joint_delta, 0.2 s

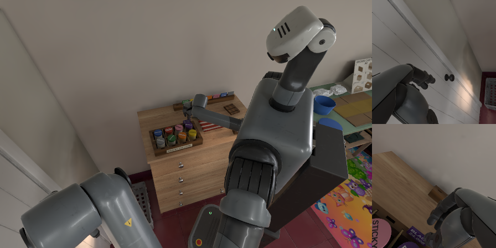R joints -11 13 -13 114 -20 -77 57, 475 -308 106, 3 1 -100, 75 -66 2, 13, tips 17 32 123, 25 62 125, 6 62 125, -13 40 66. L joints -11 60 49 133 76 -101 17, 397 458 457, 0 0 -100, -100 0 0, 96, tips 17 13 122, 29 -106 123, 6 -107 125, -18 -107 121. Torso joints 927. Base. Camera 116 473 920, 30 -63 -72, -89 -45 2

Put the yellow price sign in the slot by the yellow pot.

R510518540510537493470501t500500500i500500500m500501500r500500500 L500501499501500500502500 B500500500
